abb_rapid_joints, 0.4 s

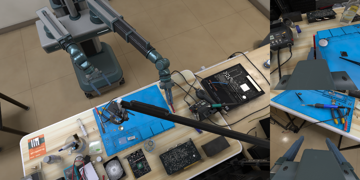R joints -15 2 15 7 -45 -9, 611 2 18, 66 26 -70, 36 -93 -1, 80. L joints 17 113 156 30 -43 -38, 882 340 44, 80 -11 -59, -13 -99 0, 6. Torso joints 447. Camera 1109 24 981, -38 15 -91, 40 91 -2
T_ROB_R: MoveAbsJ [-15.1,2.1,14.7,6.5,-45.1,-8.7], vmax, fine, tool0;
T_ROB_R: g_MoveTo 80.0;
T_ROB_L: MoveAbsJ [16.9,113.1,156.1,29.5,-42.8,-37.9], vmax, fine, tool0;
T_ROB_L: g_MoveTo 6.1;
Set_torso [446.9];

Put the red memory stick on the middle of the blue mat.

T_ROB_L: MoveAbsJ [13.7,107.5,149.4,42.2,-47.0,-53.1], vmax, fine, tool0;
T_ROB_L: g_MoveTo 5.0;
